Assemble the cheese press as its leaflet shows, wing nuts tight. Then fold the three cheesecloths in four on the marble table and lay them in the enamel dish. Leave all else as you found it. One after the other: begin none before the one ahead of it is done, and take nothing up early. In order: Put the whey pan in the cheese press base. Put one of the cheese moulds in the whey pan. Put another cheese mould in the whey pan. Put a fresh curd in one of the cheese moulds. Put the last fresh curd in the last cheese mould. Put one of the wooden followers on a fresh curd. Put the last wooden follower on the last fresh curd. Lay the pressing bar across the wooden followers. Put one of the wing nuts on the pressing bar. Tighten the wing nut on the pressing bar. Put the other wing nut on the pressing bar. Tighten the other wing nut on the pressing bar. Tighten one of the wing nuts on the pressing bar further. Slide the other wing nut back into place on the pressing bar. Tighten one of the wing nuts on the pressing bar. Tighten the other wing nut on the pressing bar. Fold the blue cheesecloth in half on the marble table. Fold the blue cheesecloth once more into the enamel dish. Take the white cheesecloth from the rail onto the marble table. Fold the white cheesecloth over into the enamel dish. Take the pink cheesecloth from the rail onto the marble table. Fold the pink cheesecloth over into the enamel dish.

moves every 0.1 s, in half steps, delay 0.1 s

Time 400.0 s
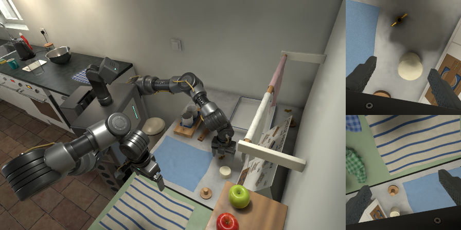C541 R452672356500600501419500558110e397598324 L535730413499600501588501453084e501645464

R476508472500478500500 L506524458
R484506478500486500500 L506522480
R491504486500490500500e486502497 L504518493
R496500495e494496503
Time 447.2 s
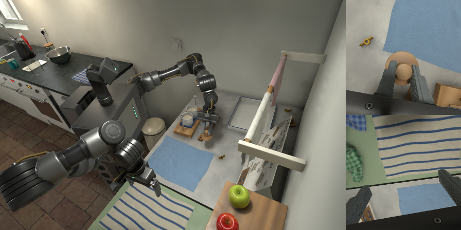C541 R449674352500600500412500547110e393601321 L519720460483593467412500547023e513652541

L514486593e468476578
L514486593e464472572
L514486593
L512484592
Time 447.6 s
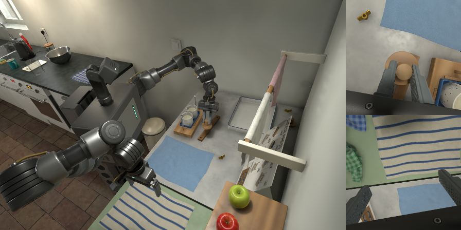C541 R449674352500600500412500547110e393601321 L522717479483593467412500547023e506648557

L515486592e461480561
L512486592e459476557
L506486587e458472550
L496488584e457484552
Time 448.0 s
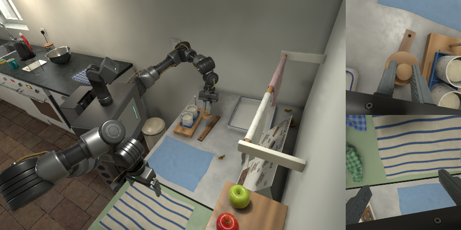C541 R449674352500600500412500547110e393601321 L524714497483593467412500547023e497644569

L480490576e454490553
L463494566e451494554
L447498558e448502556
L436498552e445510557
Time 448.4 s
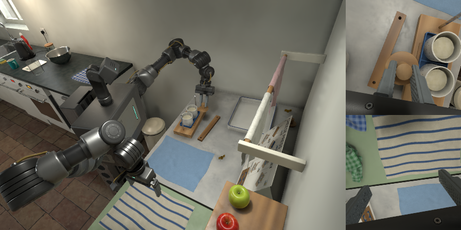C541 R449674352500600500412500547110e393601321 L518713511483593467412501547023e488643580

L433502550
L435502547
L445508539
L459512530
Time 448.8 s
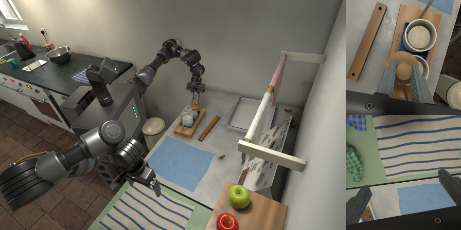C541 R449674352500600500412500547110e393601321 L505713520483593467412501547023e477648590

L475518518
L486520509
L495516504
L499510502
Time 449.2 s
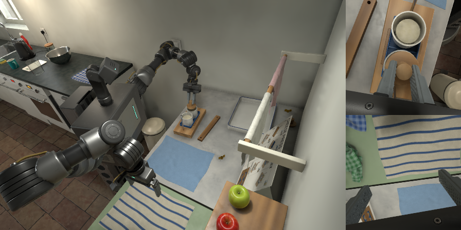C541 R449674352500600500412500547110e393601321 L501717523483593467412500547023e474651593

hold
L500502500
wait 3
L500502500
L501506498
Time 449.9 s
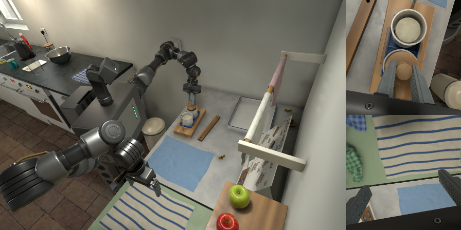C541 R449674352500600500412500547110e393601321 L501718523483593467412500547023e474651593

L503508499497500501500
L502512501
L500516500
L500518500
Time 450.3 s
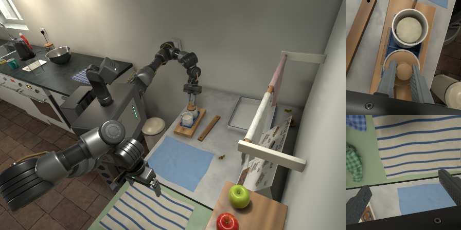C541 R449674352500600500412500547110e393601321 L502720523482592466412500547023e474652593

L500518500
L500518500
L500516500
L500512500
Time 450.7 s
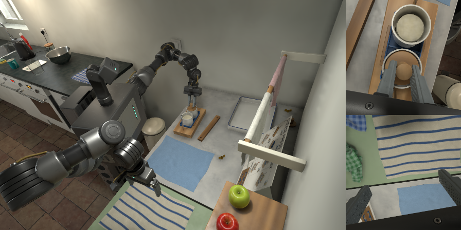C541 R449674352501600500412500547110e393601321 L502724523482592466412500547023e474654593

hold
L498502499
hold
hold
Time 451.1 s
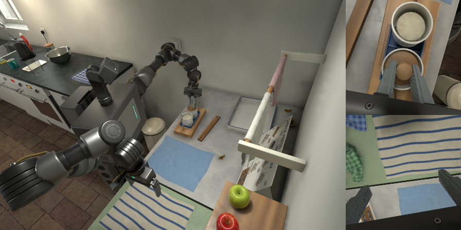C541 R449674352501600500412500547110e393601321 L502725523482593466412500547023e474654593

hold
L500500500500502500523
hold
hold
hold
